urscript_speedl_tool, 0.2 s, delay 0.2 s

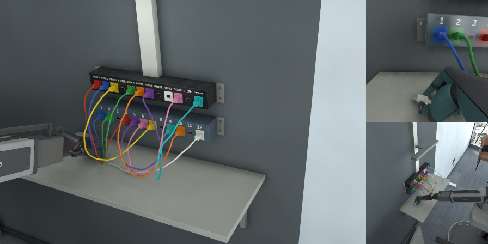R -385 805 1362, -33 80 51, 74 -11 66, 0, tips 17 33 121, 16 60 122, 7 32 73, -8 28 67, -16 30 58. Base. Camera 820, -2 46 89, 100 5 0

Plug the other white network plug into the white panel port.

speedl(in_tool([-0.004, 0.008, 0.009, 0.22, 0.01, 0.17]), a=5)
rq_move(255)
set_thumb([0.001, -0.005, 0.000])
set_index([0.000, 0.000, 0.000])
set_middle([0.000, 0.008, 0.015])
set_ring([0.001, 0.005, 0.006])
set_little([0.000, 0.001, 0.008])
set_base([0.000, 0.000, 0.00])
